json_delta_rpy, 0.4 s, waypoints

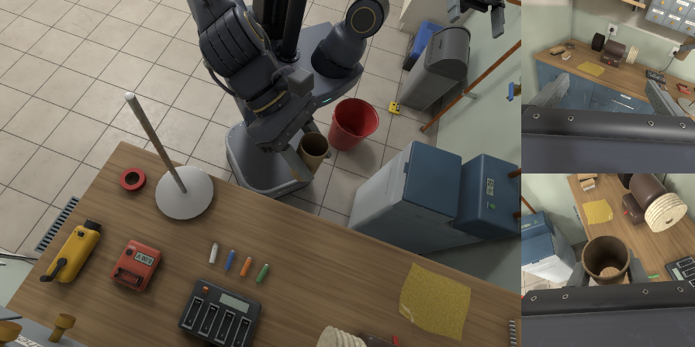R 490 -257 1213, 70 37 -61, 47 -88 0, 45. L 319 265 1211, 84 -53 -15, -50 -84 18, 110. Camera 625 -445 1625, -34 21 -92, 40 91 6

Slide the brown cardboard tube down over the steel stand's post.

{"right": {"position": {"x": -81.9, "y": -77.0, "z": 103.1}, "rotation": {"roll": 0.0, "pitch": 0.0, "yaw": -6.9}, "grip": 0.37}, "left": {"position": {"x": -0.1, "y": 0.1, "z": 0.0}}}
